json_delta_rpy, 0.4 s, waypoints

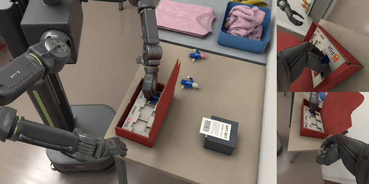R 261 -458 889, -6 3 -100, 87 48 -4, 34, tips 13 16 104, 18 62 105, 3 62 105, -11 63 102, -23 64 91. L 420 -148 811, 23 -11 -97, 41 91 0, 12, tips 12 -22 104, 13 -55 105, 5 -38 52, -9 -36 47, -18 -35 43. Base. Camera 343 -871 1760, 2 62 -79, 100 -3 0

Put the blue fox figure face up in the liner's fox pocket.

{"right": {"position": {"x": 0.6, "y": -0.1, "z": -0.3}, "thumb": {"thumb_x": 0.1, "thumb_y": 0.1, "thumb_z": 0.0}, "middle": {"middle_x": 0.0, "middle_y": 0.2, "middle_z": 0.0}, "little": {"little_x": 0.1, "little_y": 0.1, "little_z": 0.0}}, "left": {"position": {"x": 0.6, "y": 1.7, "z": -2.4}, "rotation": {"roll": 0.0, "pitch": -0.1, "yaw": 0.0}, "grip": 0.00, "thumb": {"thumb_x": 1.1, "thumb_y": -12.3, "thumb_z": -3.2}, "index": {"index_x": 1.2, "index_y": 10.9, "index_z": -2.9}, "middle": {"middle_x": 0.0, "middle_y": -0.1, "middle_z": 0.0}, "ring": {"ring_x": -0.4, "ring_y": 0.5, "ring_z": -0.6}, "little": {"little_x": 0.3, "little_y": 0.0, "little_z": 0.1}}, "base": {"forward": 0.0, "left": -0.1, "turn_left": 0.0}}
